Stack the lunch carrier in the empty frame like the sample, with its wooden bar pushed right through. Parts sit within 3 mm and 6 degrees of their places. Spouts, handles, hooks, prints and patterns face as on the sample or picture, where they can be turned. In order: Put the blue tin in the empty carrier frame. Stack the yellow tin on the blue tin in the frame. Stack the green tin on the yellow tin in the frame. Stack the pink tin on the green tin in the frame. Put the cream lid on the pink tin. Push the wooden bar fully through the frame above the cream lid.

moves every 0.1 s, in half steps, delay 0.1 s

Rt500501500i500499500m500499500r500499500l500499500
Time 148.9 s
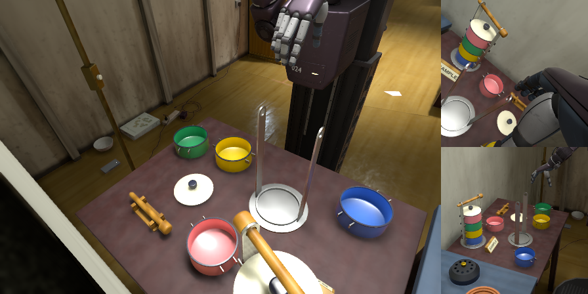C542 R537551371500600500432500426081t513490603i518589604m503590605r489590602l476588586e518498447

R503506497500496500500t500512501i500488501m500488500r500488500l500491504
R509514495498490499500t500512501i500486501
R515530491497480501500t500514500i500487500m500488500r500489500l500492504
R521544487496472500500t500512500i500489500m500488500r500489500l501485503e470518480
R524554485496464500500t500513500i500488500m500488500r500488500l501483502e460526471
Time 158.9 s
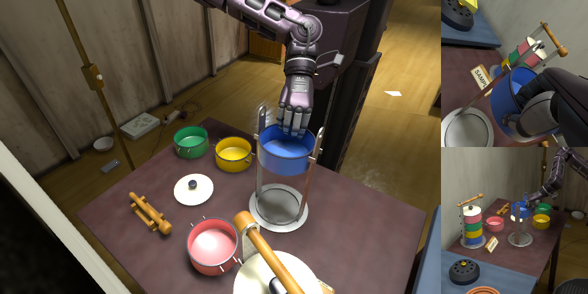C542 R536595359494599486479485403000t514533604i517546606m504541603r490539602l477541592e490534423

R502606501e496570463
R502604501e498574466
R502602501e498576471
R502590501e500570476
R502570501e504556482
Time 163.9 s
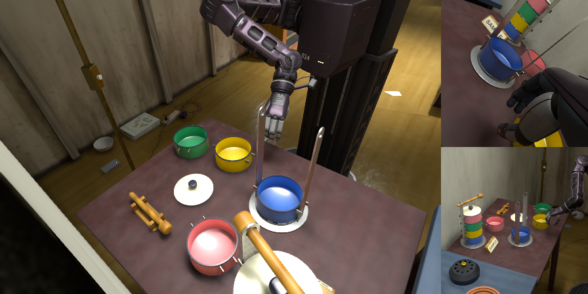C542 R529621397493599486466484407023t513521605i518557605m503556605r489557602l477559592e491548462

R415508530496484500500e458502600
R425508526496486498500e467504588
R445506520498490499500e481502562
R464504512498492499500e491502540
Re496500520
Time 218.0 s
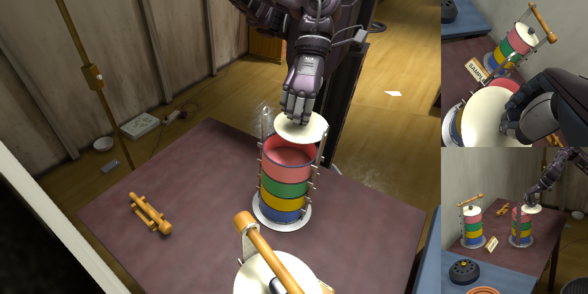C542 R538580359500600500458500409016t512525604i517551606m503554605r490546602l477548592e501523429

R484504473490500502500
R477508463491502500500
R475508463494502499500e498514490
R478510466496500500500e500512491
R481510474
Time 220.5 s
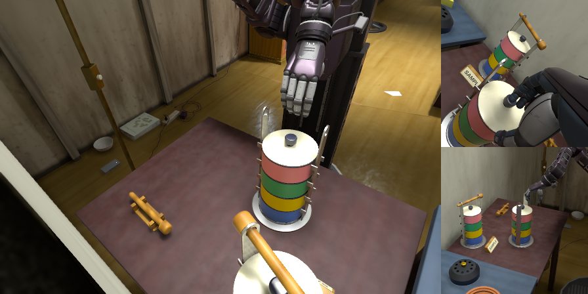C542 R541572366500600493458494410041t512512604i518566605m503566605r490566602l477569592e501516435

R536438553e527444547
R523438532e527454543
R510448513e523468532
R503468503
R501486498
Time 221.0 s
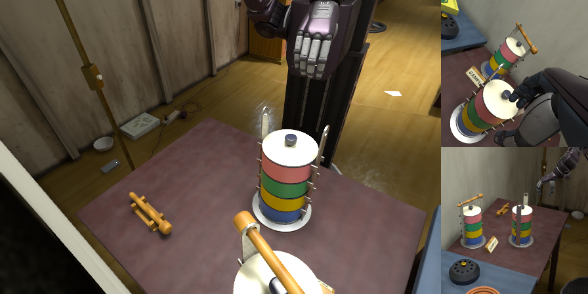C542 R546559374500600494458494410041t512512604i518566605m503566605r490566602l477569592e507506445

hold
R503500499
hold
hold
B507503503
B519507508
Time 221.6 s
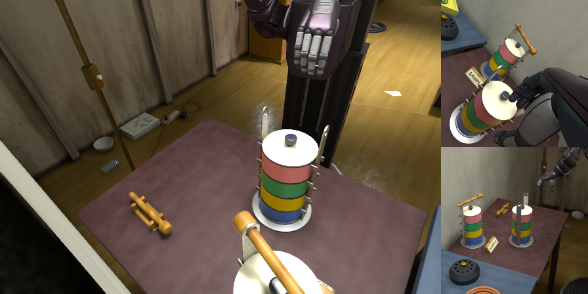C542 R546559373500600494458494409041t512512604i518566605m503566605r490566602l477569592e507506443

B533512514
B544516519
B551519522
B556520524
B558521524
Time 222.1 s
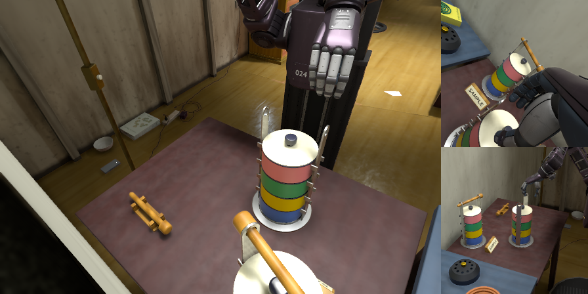C542 R548559346500600494465494407041t512512604i518566605m503566605r490566602l477569592e504506414

B555520524
B549518521
B540515518
B529511512
B516506507
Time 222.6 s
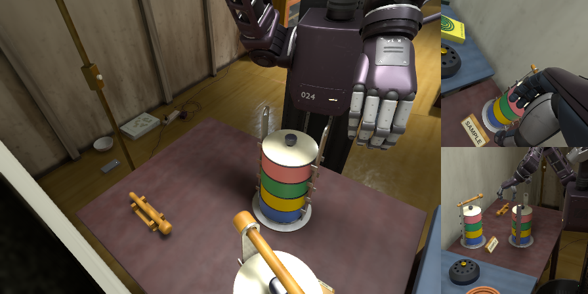C542 R552559318501600494471495404041t512512604i518566605m503566605r490566602l477569592e503506384

hold
hold
hold
hold
hold
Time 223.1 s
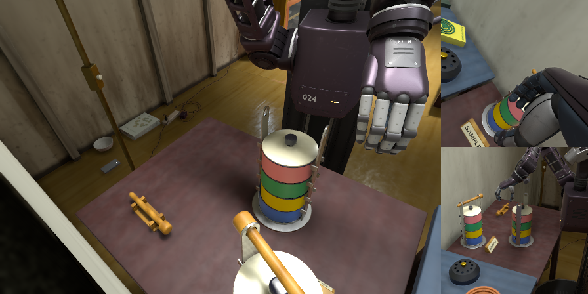C542 R552559317501600494472494404041t512512604i518566605m503566605r490566602l477569592e503506382

hold
hold
hold
R492506503501494503500
R480514506502488505500
R463526514503478508500
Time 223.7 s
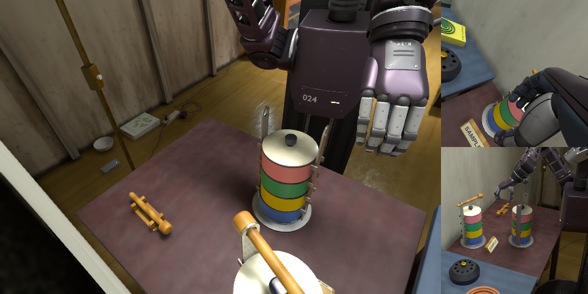C542 R551560317500600494474494404041t512512604i518566605m503566605r490566602l477569592e501507382

R451536518506470511500
R442542522507464514500
R437544523506462516500
R437544523506462516500e431534527
R437544523507462514500e435536528
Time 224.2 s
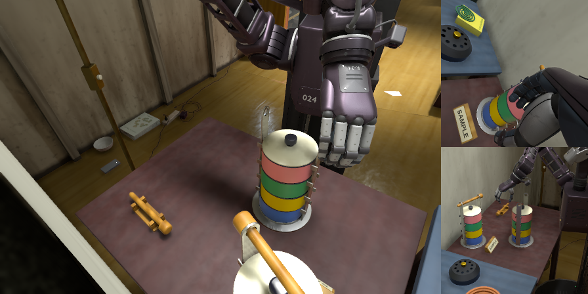C542 R537569322490599497502497400041t512512604i518566605m503566605r490566602l477569592e484515386

R439544523507462514500e438540532
R439546523506460516500e440544532
R439544523506460516500
R437544523506462516500
R437546523508462517500
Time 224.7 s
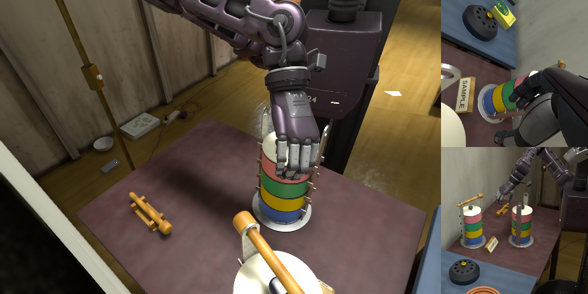C542 R520580328478598497536505407041t512512604i518566605m503566605r490566602l477569592e469526395

R437544523508462517500
R437546524506460516500
R439544525506460516500e464542543
R439544525506460516500e471538542
R437544523506462516500
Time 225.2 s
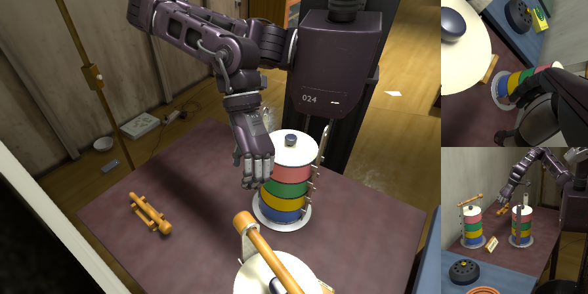C542 R503592334467594493563516424041t512512604i518566605m503566605r490566602l477569592e459537404

R437544523506462516500
R437544523508460517500
R443542521509460515500
R448540514509460515500
R455536508508460512500
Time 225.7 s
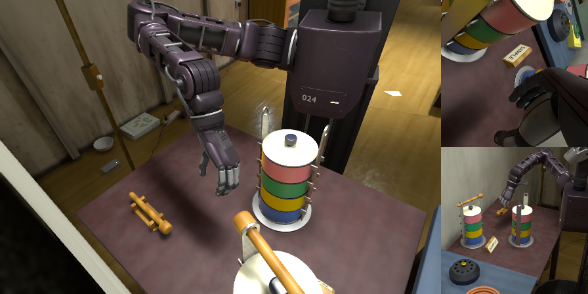C542 R488603339459590486582529450041t512512604i518566605m503566605r490566602l477569592e454547412

R459532504508460512500
R466530498510460511500
R469528495510460511500e502504481
R471526492510460511500
R471524492509460510500
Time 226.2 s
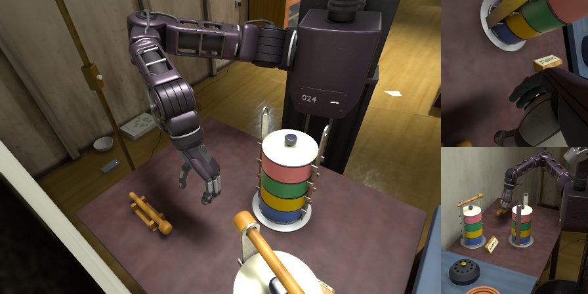C542 R478611338457588478590540483041t512512604i518566605m503566605r490566602l477569592e454550409

R473526492511460509500
R473526492511460509500
R471526492511460509500
R473526492509460509500
R473526492509460510500
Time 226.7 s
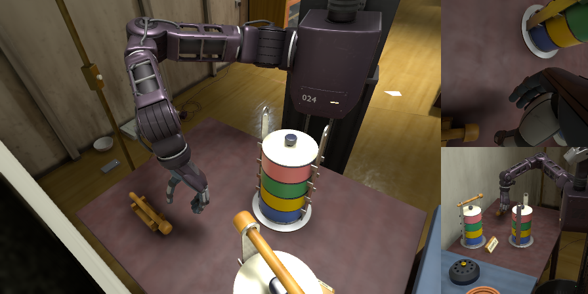C542 R470618336459587472587547518041t512512604i518566605m503566605r490566602l477569592e454553403

R471524492510460511500
R471524492510460511500e508502471
R471526492511460509500
R475524493509462509500
R476522494509466509500
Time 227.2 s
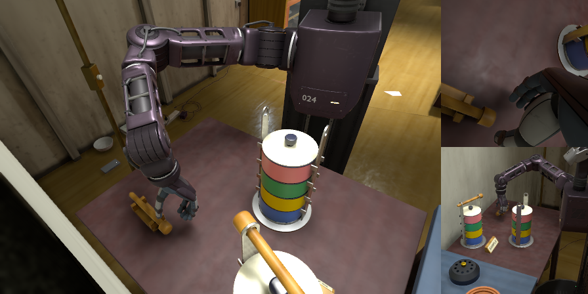C542 R463624334463587466571550550041t512512604i518566605m503566605r490566602l477569592e456555396

R483514495506474507500
R490510498505482504500
R496504498
hold
hold
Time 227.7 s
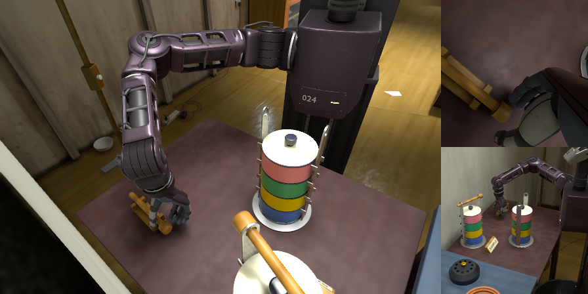C542 R459628332466587463559550563041t512512604i518566605m503566605r490566602l477569592e457557393

hold
R499512502499500502500
R499528502
R499534502
R502530501t500505500i500495500m500495500r500495500l500496500
R502520501
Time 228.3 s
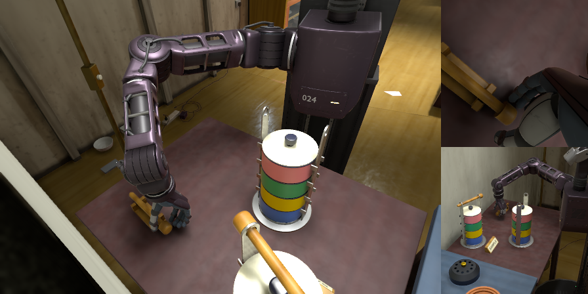C542 R459633333466586463559550563041t512512604i518565605m503566605r490566602l477568592e457560392

R502512501t500505500m500495500r500495500l500496500
Rt500505500i500496500m500495500r500495500l500496500
Rt500504500i500496500m500495500r500495500l500496500
Rt500504500i500496500m500494500r500495500l500496500
Rt500504500i500496500m500494500r500495500l500495500
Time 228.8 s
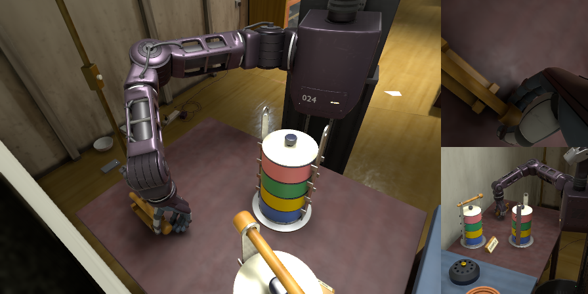C542 R458635333466586463559550563025t512520605i518558605m503557605r490558602l477561592e457561392

Rt500502500i500496500m500494500r500495500l500495500
Rt500500499i500496500m500500499r500495500l500495500
Rt501508498i500498499m501498498r500496500l500494500
Rt501516496i499496498m501497498
Rt502521494i499493497m500494498
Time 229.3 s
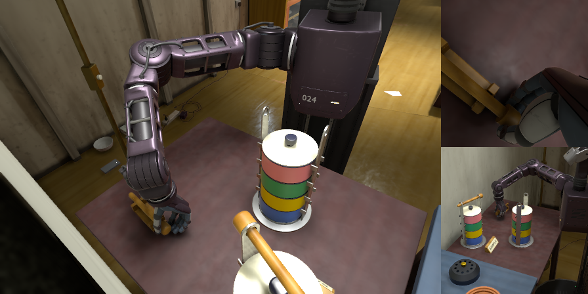C542 R459635333466586463559550563022t513521604i518555605m503555605r490550602l477553592e457561392

R502492501t501518495
R502482501i500491498m500493498
R502466501e500480504
R503452499e501472507
R503450499
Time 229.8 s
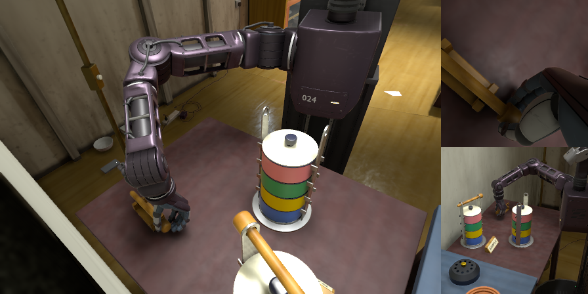C542 R458631333466586463559550563020t513523604i518556605m503555606r490550602l477552592e457557393

R502460501
R502476501
R502488501
hold
hold
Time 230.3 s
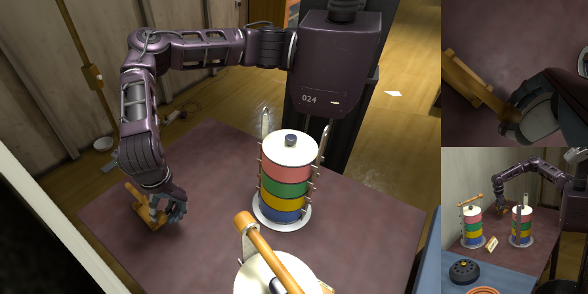C542 R458624333466586463559550563020t513523604i518556605m503555606r490550602l477552592e457555394

hold
B496501497
B486504489
B473508477
R508494508499500502500 B460513466
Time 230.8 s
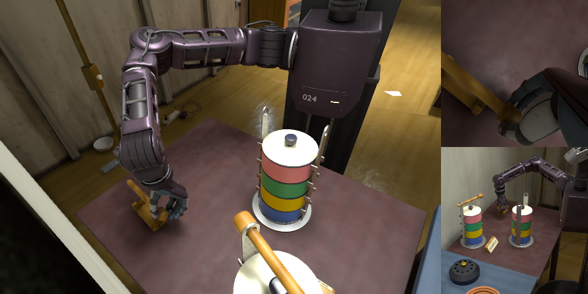C542 R459624340465587465561550561020t513523604i518556605m503555606r490550602l477552592e460555402

B450517458
B444519453
B443519452
B447517455
B456514463
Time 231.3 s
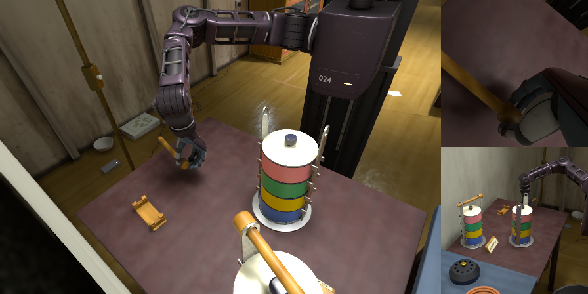C542 R470624382459586471570551550020t513523604i518556605m503555606r490550602l477552592e480555442

B467510472
B481506483
hold
hold
R498502495
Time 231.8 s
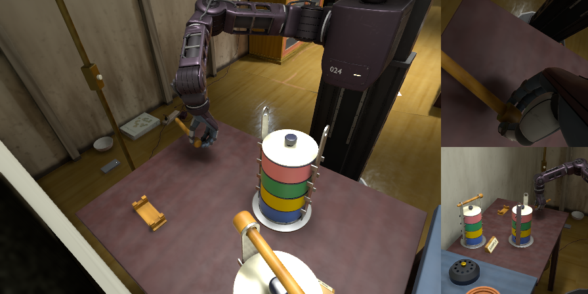C542 R474624395457586473573551546020t513523604i518556605m503555606r490550602l477552592e488555455

hold
hold
hold
hold
R502482501t500516495i500490497e503484499
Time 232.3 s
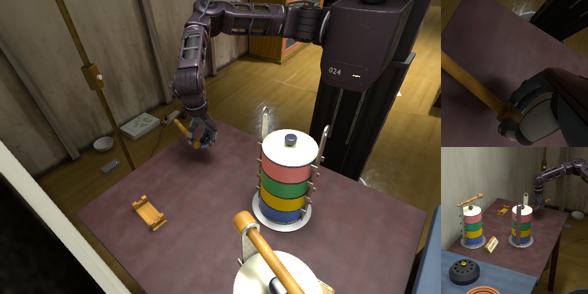C542 R474624394457586473573551546020t513523604i518556605m503555606r490550602l477552592e488555454

R502464501e506468501
R503452499499504502500
R503454499499508502500
R503468499497516501500
R503482499495526502500
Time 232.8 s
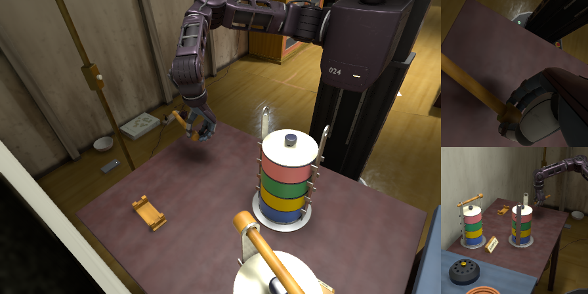C542 R474615395455586475575551542020t512523604i518556605m503555606r490550602l477552592e489549455

R502490496492534503500
R502490496491538505500
R501490498491540505500e502488510
R503490499491540505500
R502490496491538505500
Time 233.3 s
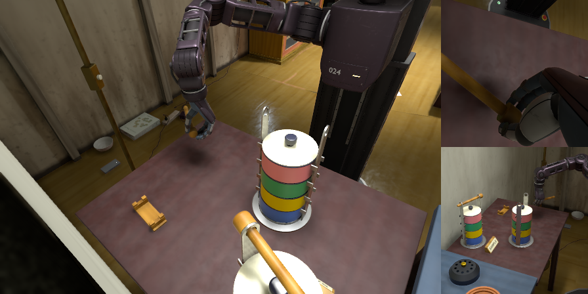C542 R473613394446583485582556512020t512523604i518556605m503555606r490550602l477552592e489547458

R502490496491540505500
R502490496491540505500
R501490498491540505500
R501490498491538505500
R502490496491540505500
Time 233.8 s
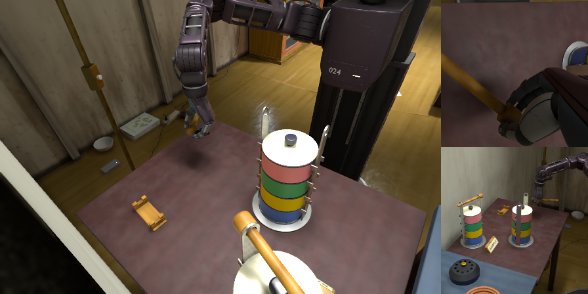C542 R473610394440580498578559480020t512523604i518556605m503555606r490550602l477552592e489546460

R502490496491540505500
R500488496491540505500
R501486498491540505500
R502484496492540503500
R504476495489538500500
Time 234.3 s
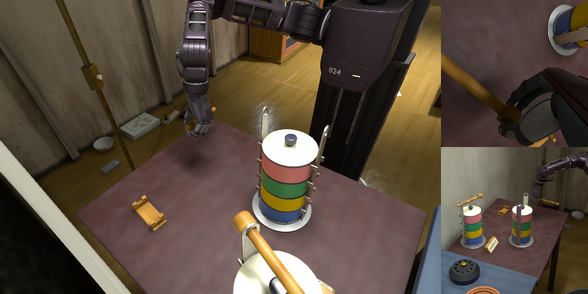C542 R472608394439578514564559450020t512523604i518556605m503555606r490550602l477552592e490544460

R505470493487538499500
R508462492486538498500
R509456491486538496500
R510450491485538494500t502516495m501492497e509478510
R510448491484538493500e509476510
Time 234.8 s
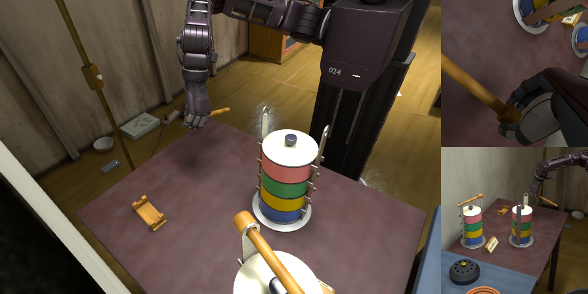C542 R474598392448582524545550426020t512523604i518556605m503555606r490550602l477552592e491540462

R510450491484538493500
R510456493484536493500
R509462495484536491500
R509468495484536491500
R507474494485536489500
